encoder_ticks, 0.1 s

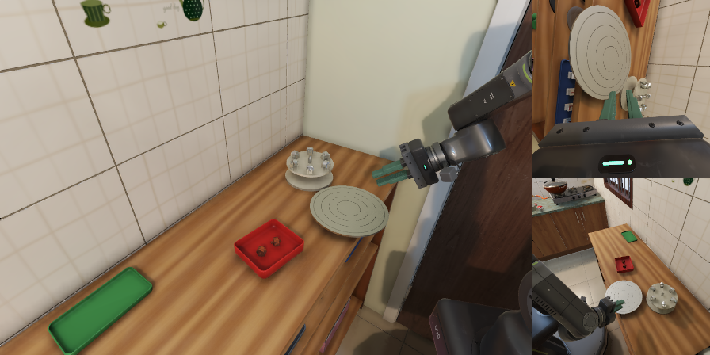R joints 80 30 104 71 59 -37, 289 -361 93, 83 -3 -56, 56 2 83, 18. Torso joints 409. Base. Camera 426 297 520, 20 -80 -57, -97 -22 -3
2953,2388,3228,2858,2717,1629,18,409,0,0,2048

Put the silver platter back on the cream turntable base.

3054,2443,3285,2937,2827,1456,18,409,0,0,2048
